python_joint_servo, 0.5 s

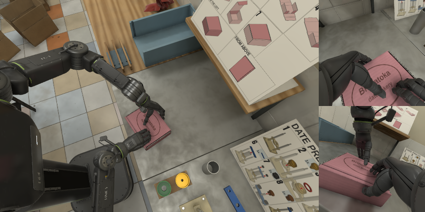R joints 18 26 -64 121 -23 -63 76, 435 23 882, 38 33 -86, 91 6 42, 47, tips 13 9 104, 17 68 105, 4 68 106, -10 69 102, -23 71 92. L joints 56 39 -73 101 54 -62 80, 514 65 886, -25 -47 -85, -94 -10 34, 81, tips 12 10 103, 18 -87 105, 3 -89 105, -11 -90 102, -24 -88 86. Torso joints 759. Base. Camera 464 -192 1641, 12 38 -92, 94 -34 -2
right.servo_j([0.318, 0.460, -1.116, 2.103, -0.402, -1.094, 1.327])
right.gripper.move(0.047)
right.move_thumb(0.013, 0.009, 0.104)
right.move_index(0.017, 0.068, 0.105)
right.move_middle(0.004, 0.068, 0.106)
right.move_ring(-0.010, 0.069, 0.102)
right.move_little(-0.023, 0.071, 0.092)
left.servo_j([0.975, 0.681, -1.282, 1.762, 0.942, -1.078, 1.392])
left.gripper.move(0.081)
left.move_thumb(0.012, 0.010, 0.103)
left.move_index(0.018, -0.087, 0.105)
left.move_middle(0.003, -0.089, 0.105)
left.move_ring(-0.011, -0.090, 0.102)
left.move_little(-0.024, -0.088, 0.086)
torso.move(0.759)
base.move(0.000, 0.000, 0.000)

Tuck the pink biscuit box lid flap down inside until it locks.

right.servo_j([0.307, 0.456, -1.117, 2.073, -0.421, -1.066, 1.342])
right.gripper.move(0.031)
right.move_thumb(0.013, 0.015, 0.104)
right.move_index(0.017, 0.069, 0.105)
right.move_middle(0.004, 0.068, 0.105)
right.move_little(-0.023, 0.071, 0.091)
left.servo_j([0.972, 0.684, -1.283, 1.769, 0.944, -1.077, 1.387])
left.move_index(0.017, -0.087, 0.105)
left.move_middle(0.003, -0.089, 0.106)
left.move_little(-0.023, -0.088, 0.086)
